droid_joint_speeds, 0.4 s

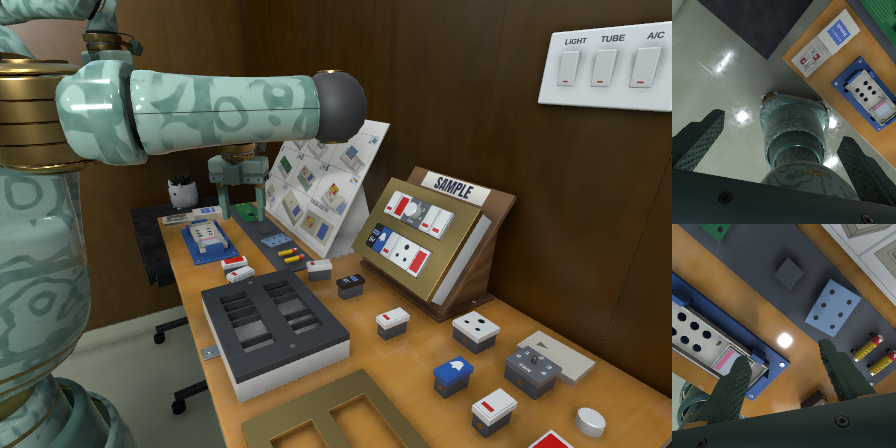R joints 104 44 -96 121 119 -102 85, 438 -161 78, 1 0 -100, 41 -91 0, 66. L joints 146 40 -106 118 158 -106 106, 400 153 278, 0 0 -100, 0 -100 0, 110. Torso joints 233. Base. Camera -83 -686 350, 80 46 -38, 50 -87 0

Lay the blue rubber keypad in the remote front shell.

[-0.15, 0.10, 0.16, -0.11, 0.00, -0.12, -0.88, 0.40, 0.00, 0.00, 0.00, 0.00, 0.00, 0.00, 0.00, 0.00, 0.000, 0.000, 0.000, 0.000]
